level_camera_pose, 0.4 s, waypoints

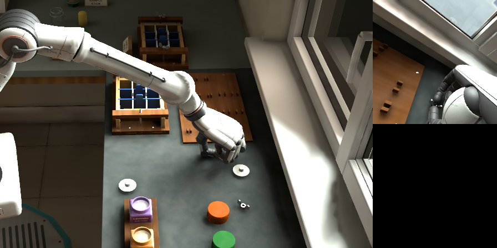R 160 1142 1175, 1 100 0, 99 -1 -10, 0, tips 24 49 154, 26 81 155, 9 61 96, -14 57 86, -30 57 78. Base. Camera 1131, 4 65 76, 100 -5 0
R540786544501600500599499490000t500500500i500500500m500500500r500500500l500500500 B500500500

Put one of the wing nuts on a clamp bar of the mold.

R540784544501600500599499490000t501504499i500497499m500501495r499502495l499502495
